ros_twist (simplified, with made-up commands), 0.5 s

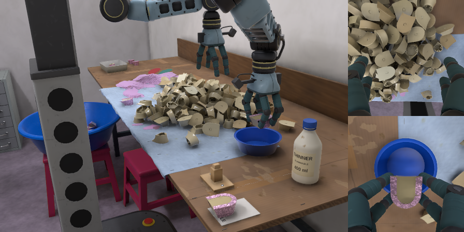R 395 -200 88, -1 1 -100, 1 100 1, 36, tips 19 -26 131, 19 27 131, -19 24 130, -19 -24 131. L 403 90 175, 0 0 -100, 0 -100 0, 112, tips 19 66 131, 19 -66 131, -19 -66 131, -19 66 131. Base. Camera -141 -913 430, 34 87 -35, 92 -38 -5

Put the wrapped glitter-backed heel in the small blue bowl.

right_twist: {linear: {x: -0.001, y: 0.000, z: 0.000}, angular: {x: 0.00, y: 0.00, z: 0.00}}
right_gripper: {position: 0.021}
right_thumb: {thumb_x: 0.000, thumb_y: 0.000, thumb_z: 0.000}
right_index: {index_x: 0.000, index_y: 0.000, index_z: 0.000}
right_middle: {middle_x: 0.000, middle_y: 0.000, middle_z: 0.000}
right_ring: {ring_x: 0.000, ring_y: 0.000, ring_z: 0.000}
left_twist: {linear: {x: -0.001, y: 0.000, z: 0.000}, angular: {x: 0.00, y: 0.00, z: 0.00}}
left_gripper: {position: 0.112}
left_thumb: {thumb_x: 0.000, thumb_y: 0.000, thumb_z: 0.000}
left_index: {index_x: 0.000, index_y: 0.000, index_z: 0.000}
left_middle: {middle_x: 0.000, middle_y: 0.000, middle_z: 0.000}
left_ring: {ring_x: 0.000, ring_y: 0.000, ring_z: 0.000}
cmd_vel: {linear: {x: -0.003, y: 0.000}, angular: {z: 0.000}}
